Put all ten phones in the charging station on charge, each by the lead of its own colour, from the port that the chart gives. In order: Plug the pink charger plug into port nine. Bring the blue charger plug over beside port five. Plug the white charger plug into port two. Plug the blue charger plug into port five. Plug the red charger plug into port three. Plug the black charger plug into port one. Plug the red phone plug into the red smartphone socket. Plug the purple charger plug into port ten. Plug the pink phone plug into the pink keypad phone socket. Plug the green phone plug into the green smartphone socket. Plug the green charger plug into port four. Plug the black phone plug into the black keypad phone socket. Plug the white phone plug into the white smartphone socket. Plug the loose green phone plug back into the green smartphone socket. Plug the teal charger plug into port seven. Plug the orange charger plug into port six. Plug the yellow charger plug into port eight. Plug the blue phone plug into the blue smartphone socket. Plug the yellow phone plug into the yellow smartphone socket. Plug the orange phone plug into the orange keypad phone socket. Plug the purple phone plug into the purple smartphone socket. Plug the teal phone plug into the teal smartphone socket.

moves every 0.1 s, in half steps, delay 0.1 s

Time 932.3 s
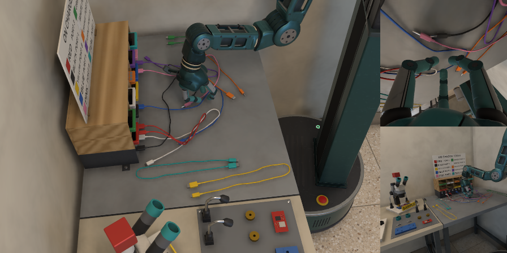C552 R495759481526595517580469552024t500480652i518510653m482510652e556710502

hold
R504500538
R505500578
R508498598
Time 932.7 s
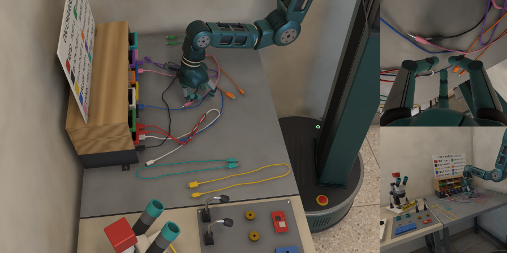C552 R496758489526595517580469552024t500480652i518510653m482510652e558711504

R507498591501500498500
R505498557
R503500519
R500500500500500500500
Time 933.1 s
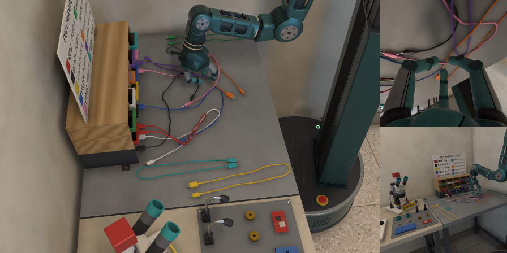C552 R497758501526595517580469552024t500480652i518510653m482510652e560711508

hold
hold
hold
hold
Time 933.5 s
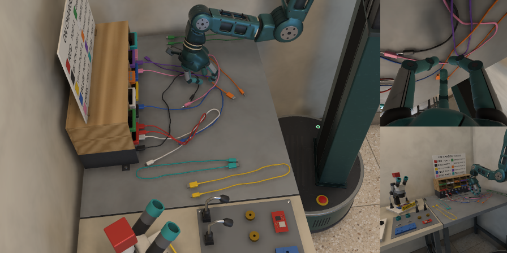C552 R497758501526595516580469552024t500480652i518510653m482510652e560711508

hold
hold
hold
R492516498502500501500
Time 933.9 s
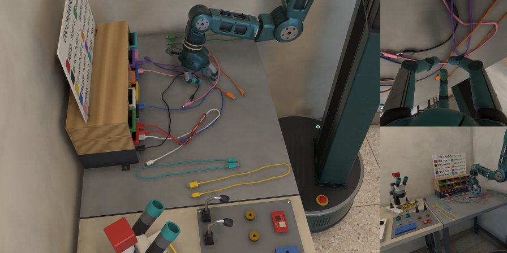C552 R497758501526595516580469552024t500480652i518510653m482510652e560711508

R485530494
R487528494
R495518496
R500514500
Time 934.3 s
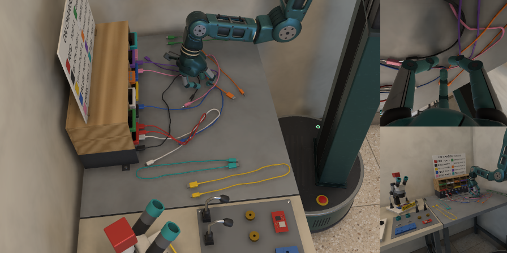C552 R495763500526595517580468552024t500480652i518510653m482510652e559711507

R502514501
R500508506
R499504510t500499501
R498504516
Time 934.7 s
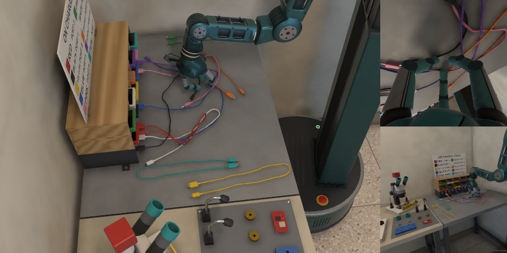C552 R495765501526595517580469552023t500481652i518510653m482510652e559711508

R498502522
R497502526t500497501
R497502526
R489502526t500497502
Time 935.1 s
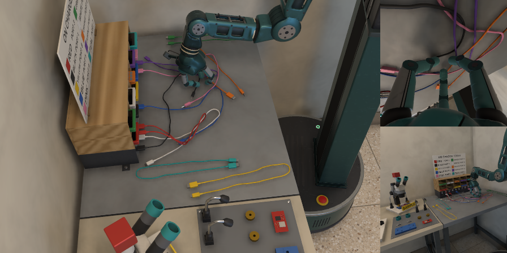C552 R494765505526595517580469552023t500481652i518510653m482510652e558711509

R478502525t500497502
R472502525t500496502
R475502524
R483500516
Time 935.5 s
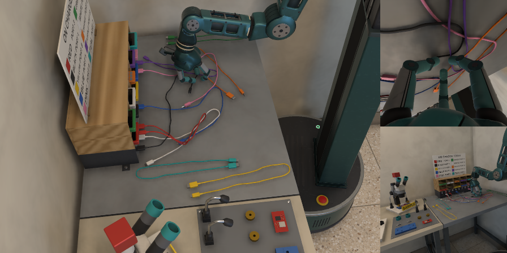C552 R489765510526595517580469552023t500482652i518510653m482510652e554710510

R494494507t500495502
R499480502t500495502
R500468500t500496501
R500458500t500501499
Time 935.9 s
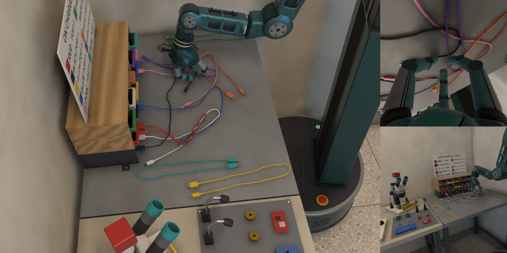C552 R488761511526595517580469552026t500477654i518510653m482510652e553709510

R500458500t500503499
R499472502t500503499
hold
hold
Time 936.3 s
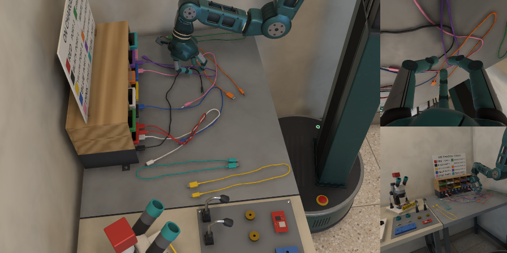C552 R488755511526595517580469552024t500479653i518510653m482510652e552709510

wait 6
Rt500506500i495497500m503498501
hold
Rm504498500
Rt500504498i495497497m505497497
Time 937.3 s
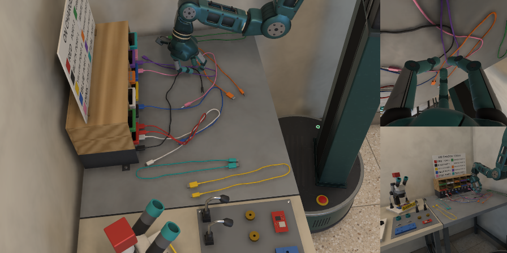C552 R488755511526595517580469552015t500485653i513508653m485509653e552709510

Rt500501500i499500500m502499500
hold
Rt500499501
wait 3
Re502494501
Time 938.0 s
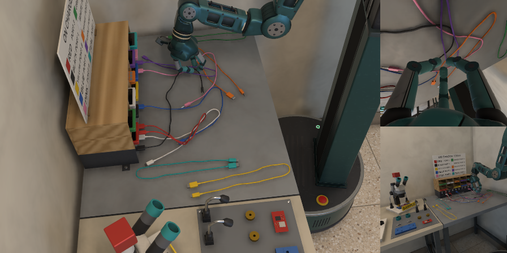C552 R488755511526595517580469552013t500486653i513507653m487507653e552709510

R500502500e504486499
Re506476500
Re506470500
Re506466500
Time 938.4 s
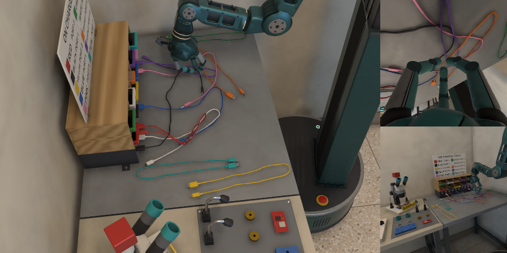C552 R488755511526595517580469552013t500486653i513507653m487507653e553705510

Re506464500
Re504462499
Re504464499
R500498500e502468499
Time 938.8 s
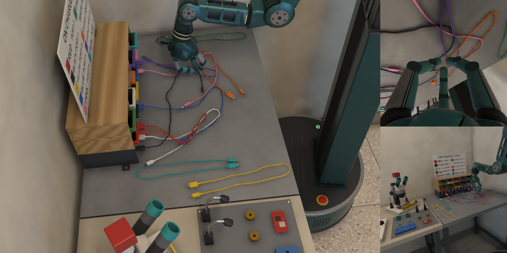C552 R488755511526595517580468552013t500486653i513507653m487507653e553697510

Re502472501
hold
Re502488501
hold
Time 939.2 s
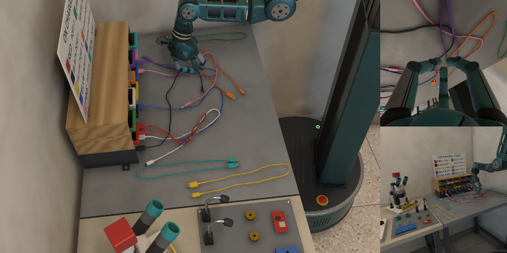C552 R488755511526595517580469552013t500486653i513507653m487507653e553693510

hold
hold
hold
R497498481502488499500
R494498461502472499500
